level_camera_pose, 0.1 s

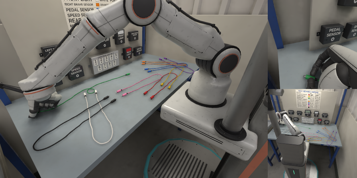R -488 422 491, -50 86 -6, -13 0 99, 0, tips 26 50 155, 27 78 158, 9 64 88, -14 62 79, -33 59 72. Base. Camera 422, -1 52 86, 100 2 0
R378605373450586494487500599000t500500500i500500500m500500500r500500500l500500500 B500500500

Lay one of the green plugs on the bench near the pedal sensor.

R378606373450586494487500599003t500497499i500501500r499500500
